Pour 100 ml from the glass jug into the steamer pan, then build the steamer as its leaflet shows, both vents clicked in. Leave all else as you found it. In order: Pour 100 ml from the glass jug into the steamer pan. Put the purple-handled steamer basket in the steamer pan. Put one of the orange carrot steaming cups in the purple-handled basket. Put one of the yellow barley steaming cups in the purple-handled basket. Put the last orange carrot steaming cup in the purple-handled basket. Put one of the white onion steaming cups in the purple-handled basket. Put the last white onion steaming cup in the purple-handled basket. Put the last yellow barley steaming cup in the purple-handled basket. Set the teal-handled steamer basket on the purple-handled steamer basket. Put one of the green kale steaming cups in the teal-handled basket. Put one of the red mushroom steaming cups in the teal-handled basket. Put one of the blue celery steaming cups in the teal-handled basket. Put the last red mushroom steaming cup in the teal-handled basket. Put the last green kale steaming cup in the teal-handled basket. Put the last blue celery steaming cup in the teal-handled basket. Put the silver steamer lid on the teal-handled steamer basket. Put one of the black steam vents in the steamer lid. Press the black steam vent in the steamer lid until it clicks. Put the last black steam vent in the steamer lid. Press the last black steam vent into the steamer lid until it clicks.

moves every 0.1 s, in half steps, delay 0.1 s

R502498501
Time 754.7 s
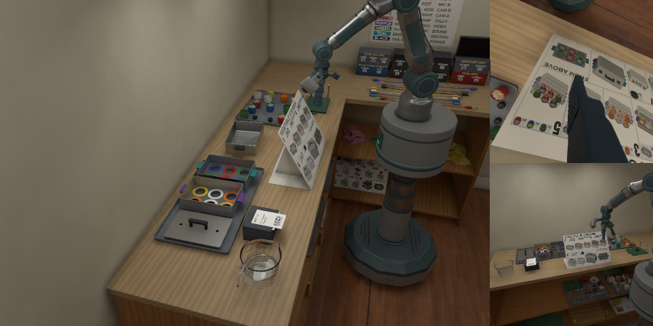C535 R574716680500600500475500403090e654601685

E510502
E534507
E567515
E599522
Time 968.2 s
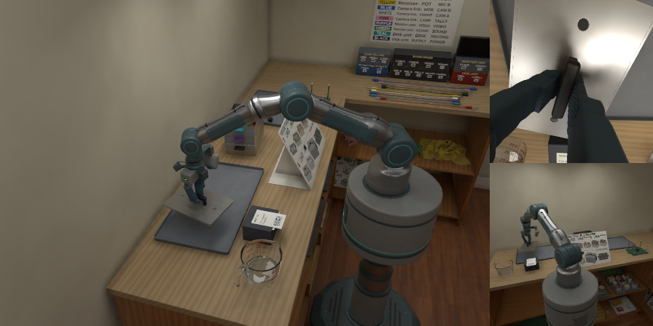C535 R442743555500600500558500581015e531645555

R512432555500538500500
R511434555500538500500
R511436556500538500500
R511440557501538498500
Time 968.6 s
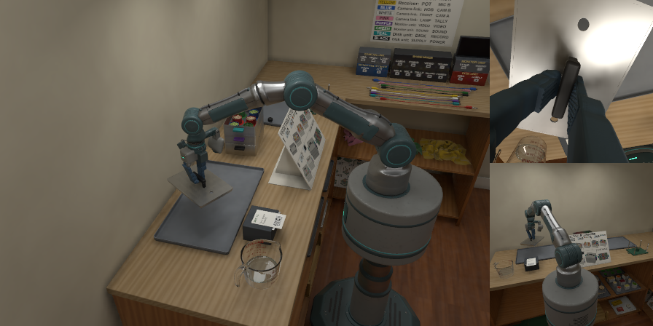C535 R443730566500600500579500561015e535639561

R512444558500538500500
R511452561500538500500
R513460566500538500500
R514472568502536501500
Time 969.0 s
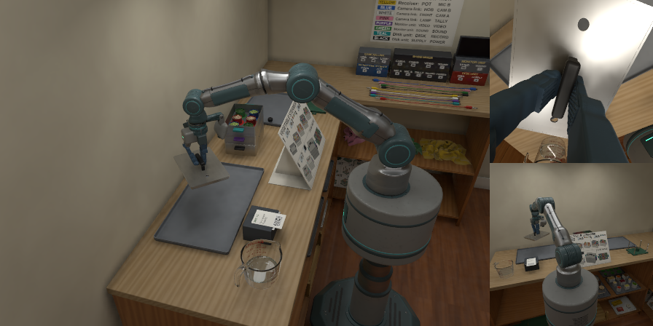C535 R445718579500600500593500536015e538635566

R514482565502532501500
R509488541500520500500
hold
hold
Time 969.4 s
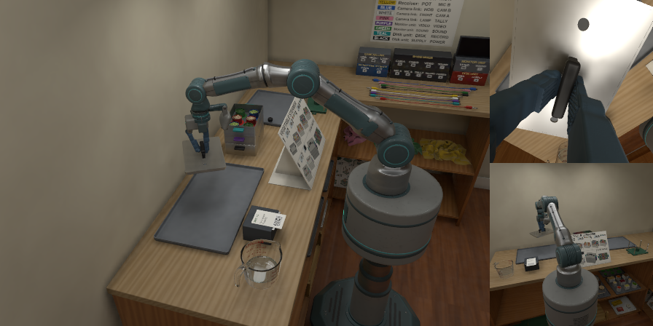C535 R447715591500600500599500514015e539635572

hold
hold
hold
B500498500
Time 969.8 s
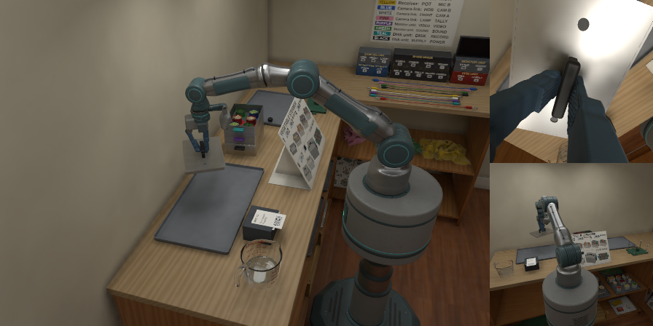C535 R447715591500600500599500514015e539635572

B500491500
B500481500
B500470500
B500461500
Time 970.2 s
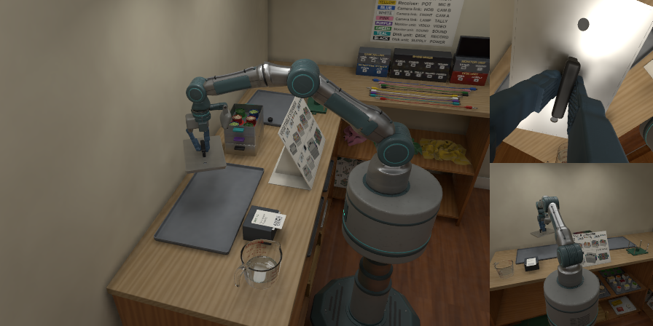C535 R448715594500600500599500514015e541635576

B500452500
B500445500
B500439500
B500435500
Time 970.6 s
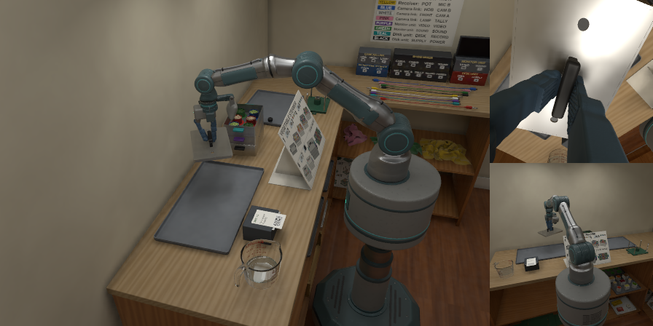C535 R455715613500600500599500514015e547635595

B500432500
B499431500
B499431500
B500433500
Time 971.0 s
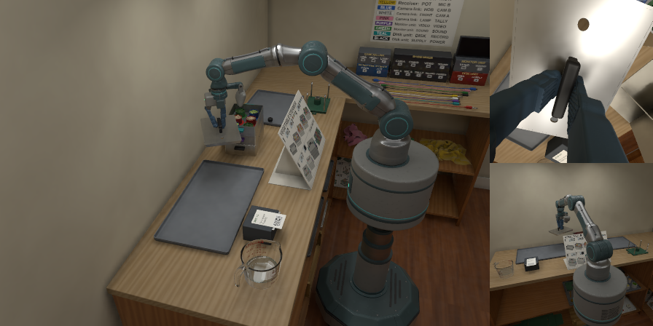C535 R464715640500600500599500514015e556635622

B500437500
B500443500
B500449500
B500457500
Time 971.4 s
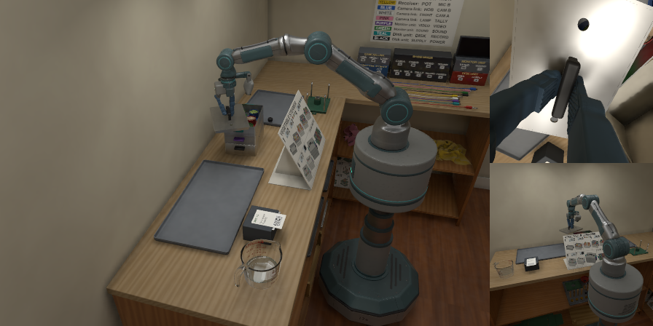C535 R473715667500600500599500514015e565635647

B500466500
B500476500
B500486500
hold
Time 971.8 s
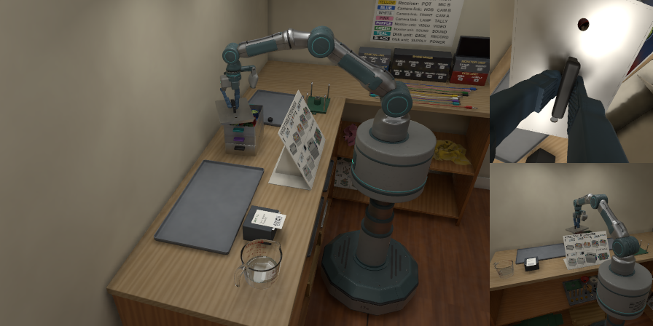C535 R478715681500600500599500514015e570635662

hold
hold
hold
hold
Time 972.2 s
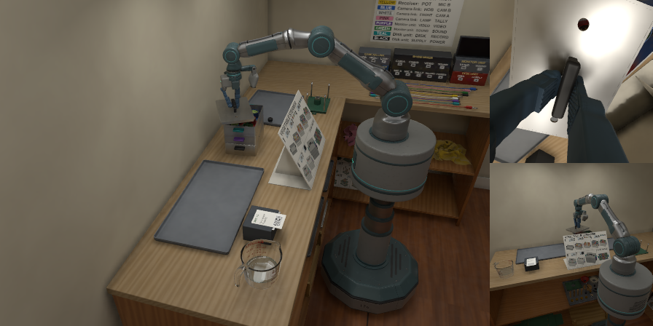C535 R478715682500600500599500514015e570635663

R507504521500514500500
R510512542500528500500
R512518554500534502500
R512518551500534502500
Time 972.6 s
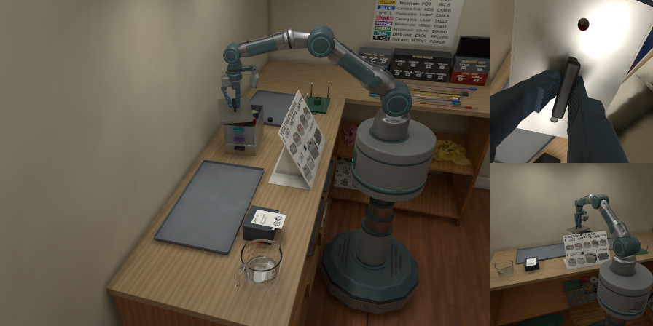C535 R479717686500600500600500504015e570636665

R511514546500532500500
R512512539500528500500
R508506523500516500500
hold
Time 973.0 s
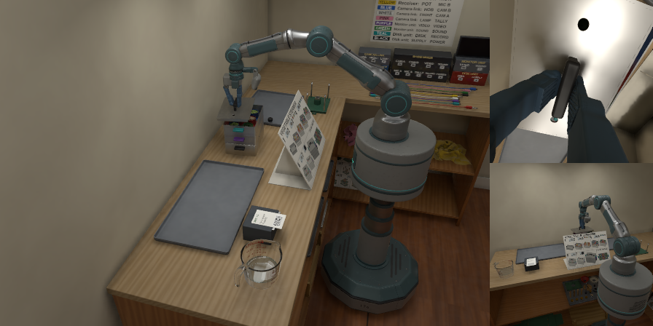C535 R481721696500600499598500480015e570637670

hold
hold
R528502496502502502500
R549510491
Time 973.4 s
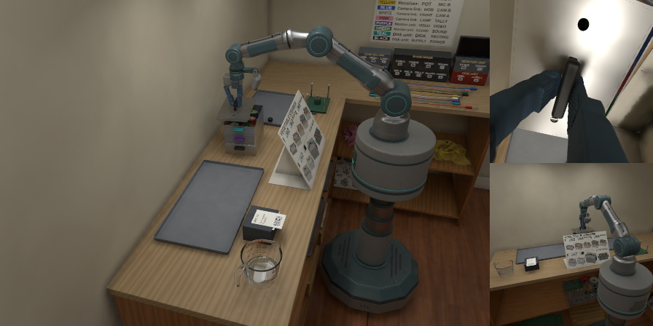C535 R481721697500600500597500478015e570637670

R547516491
R530520495
R512524499
R504518499
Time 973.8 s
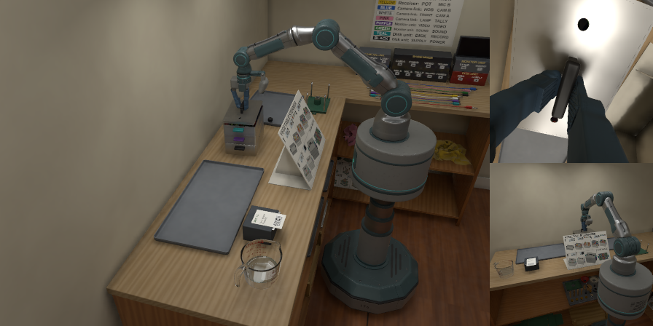C535 R489725695499600501597501477015e576630669

R504512499
R504510499
hold
R502498500
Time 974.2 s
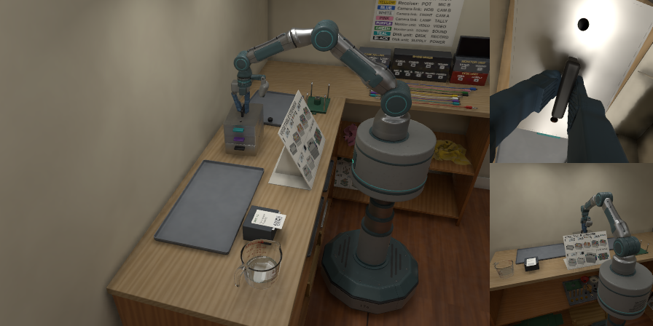C535 R489730695500600500597501477016e575631669

hold
hold
R504500499502500500517
hold
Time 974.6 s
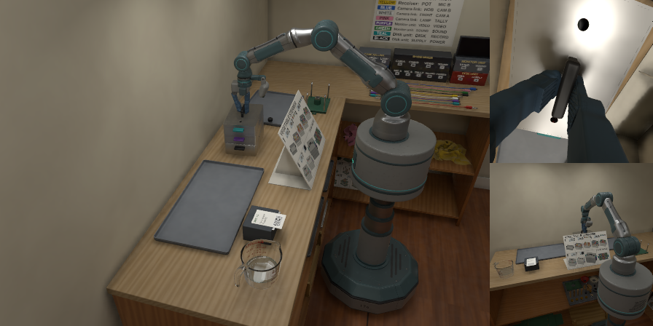C535 R489730695499600500597501477015e575631669

hold
R502498500
hold
R504494499
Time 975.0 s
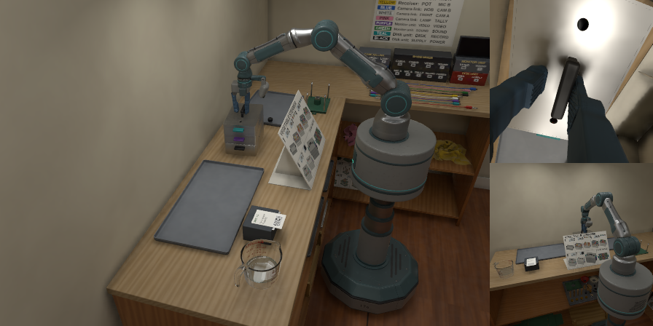C535 R489730695499600501597501477033e575631669

R506486499
R506466499
R509446504
R530444524
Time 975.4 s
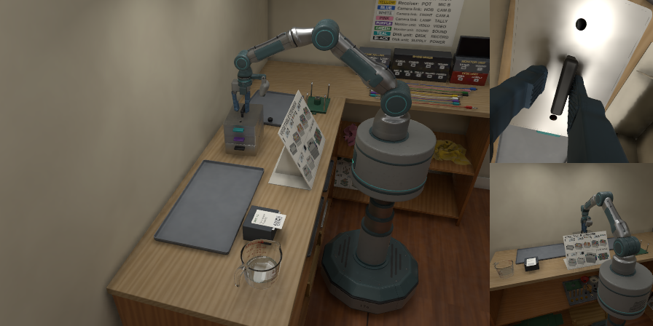C535 R490727695500600501597501477033e576630669

R558454546498500500505
R574470563
R579486574
R565504585500500498500
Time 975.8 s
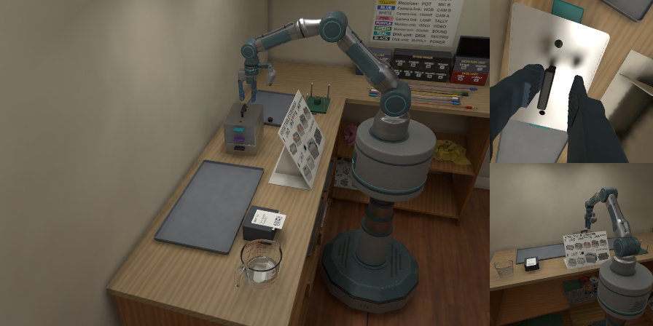C535 R500718704499600500597501477038e585622672

R546516592
R525542589
R510564580
R502580571502498500500
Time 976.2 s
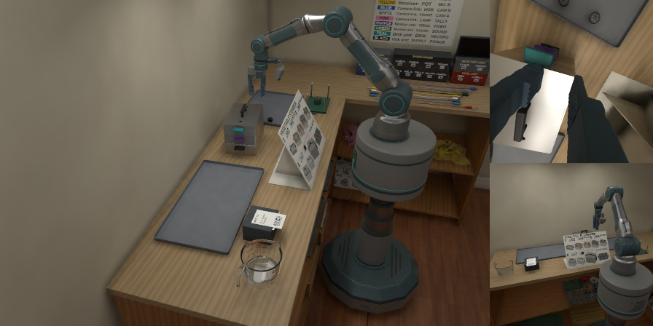C535 R510722723499600500597501477038e588622681

R499584568
R496586564
R496586562
R496588562
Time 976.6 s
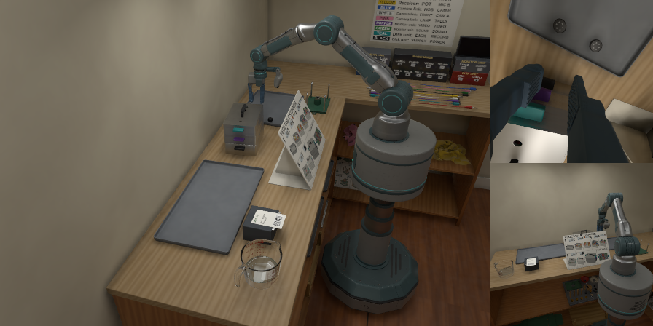C535 R510740738500600500597500478038e582635691

R495584561
R495572552
R497554540
R500528520
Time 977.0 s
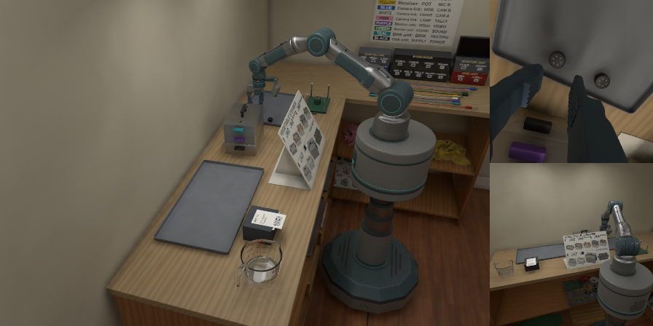C535 R509758751500600500597500478038e577650701

R501508504
hold
hold
hold
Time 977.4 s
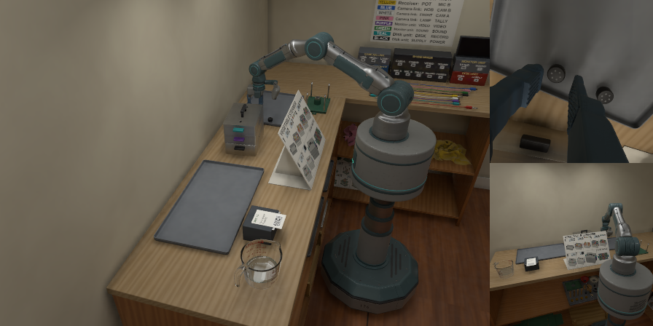C535 R508762754500600500597500477038e576654703

hold
R501496496
R499496496
R499496496
hold
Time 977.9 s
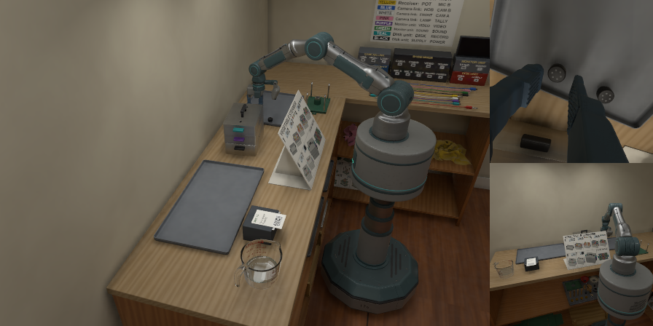C535 R508762754500600500597500477038e576654703

hold
R498516498
R492536502
R494542501500498498500
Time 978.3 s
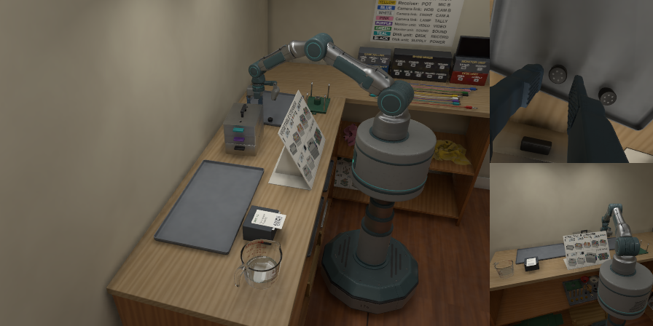C535 R508765754500600500597500477038e576655703

R498530498
R499516496
R496504499
hold
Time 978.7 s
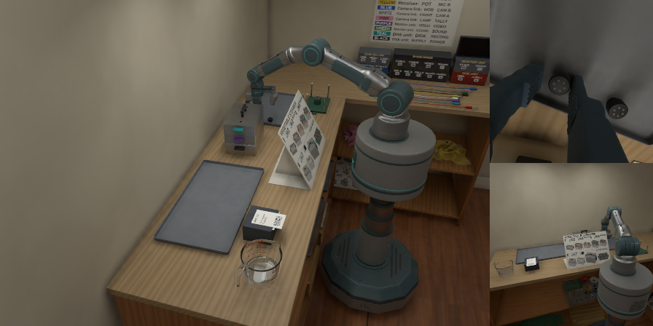C535 R506771755501600500598499478038e573661704

hold
hold
R502496498500500502462
hold
hold
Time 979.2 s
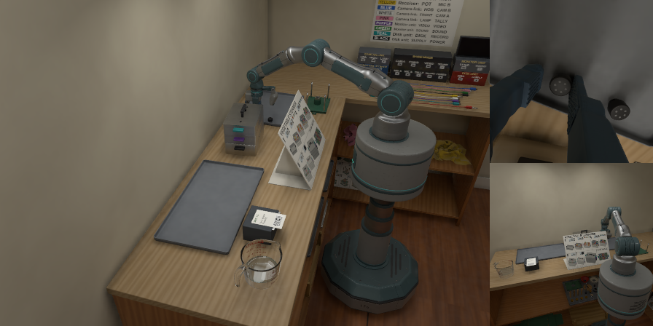C535 R506771755500600500598500478038e573662704

hold
hold
hold
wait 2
R502482498
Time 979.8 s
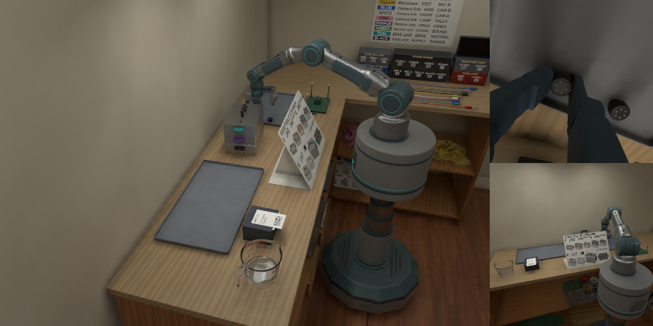C535 R506771755500600500598500478025e573662704

R503462495
R506430480
R509406465
R512396452500500498500
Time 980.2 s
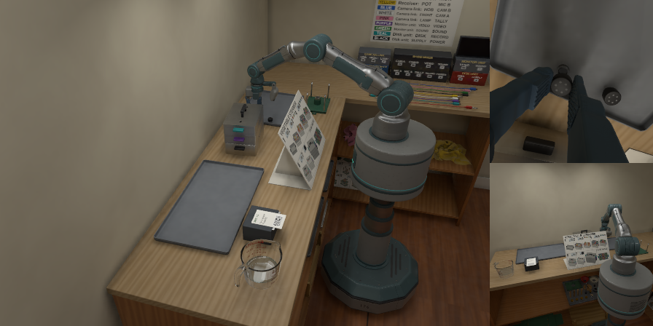C535 R506761753499600500598501478025e575656702

R515398446
R514400442
R514402440
R513404438
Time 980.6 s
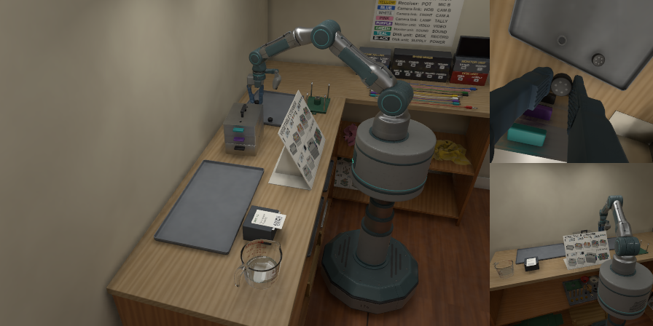C535 R509740742500600501598500478025e581638694

R510406432
R503418421
R497434409
R488456398
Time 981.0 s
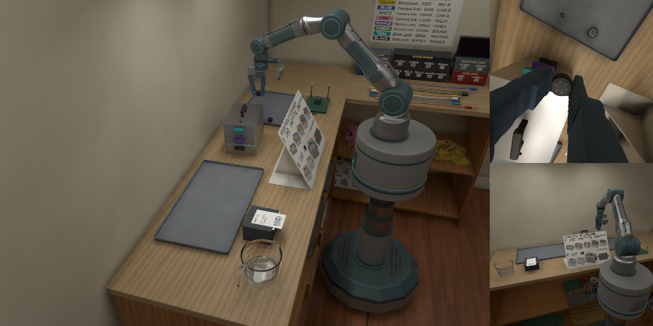C535 R510722726500600500598500478025e587624684

R481474392
R476488391
R476496391
R474498391
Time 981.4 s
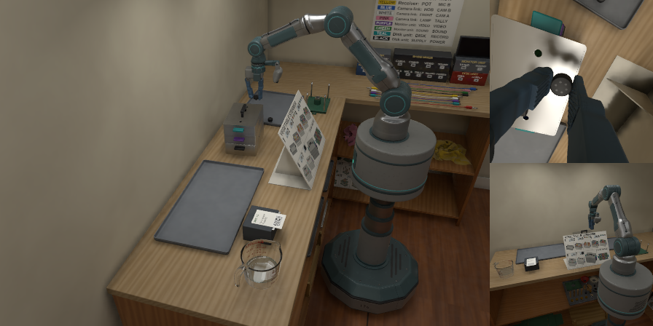C535 R506718704500600500598500478025e588619672

R472498391
R460504398
R444512412
R433522445
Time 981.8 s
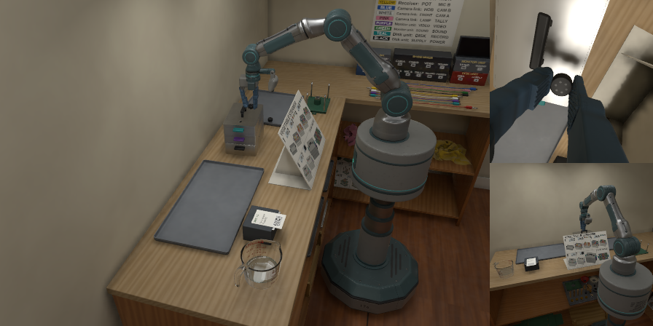C535 R497718681501600500598499478025e585619662

R431524476
R456516497
R488504501500502502500
R504494501
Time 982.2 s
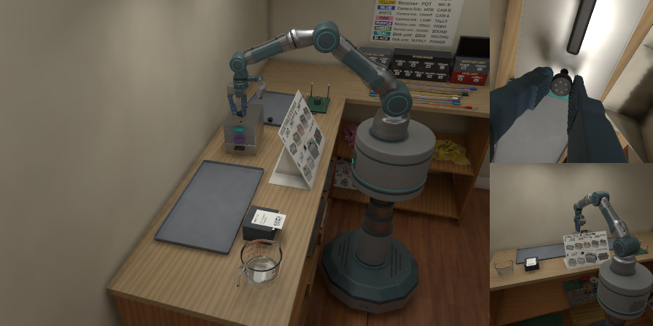C535 R485723676501600500598499478025e574629660

R504494501500500502500
R502500502
R503512503
R505522505
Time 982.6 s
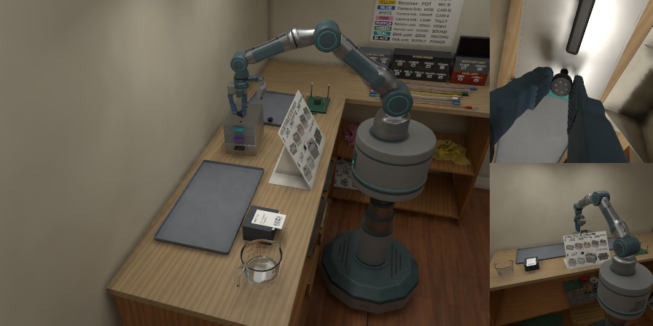C535 R486723676500600500598500478025e575629660

R505526503
R504524501
R504516499
R502510500500500502500
